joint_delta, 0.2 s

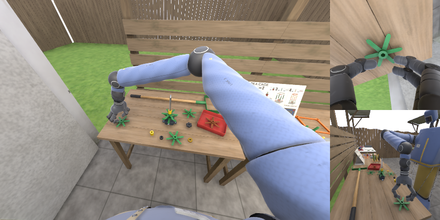R joints 95 -5 -105 86 -59 -1 41, 710 361 56, 11 28 -95, -78 62 9, 38, tips 0 -31 159, 15 30 160, -15 29 160. Torso joints 621. Base. Head 1 43. Camera 140 1 682, 73 2 -69, 2 -100 0

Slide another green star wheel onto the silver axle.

R493498492495512498471501t500500500i500499500m500500500 B500500500 E499500
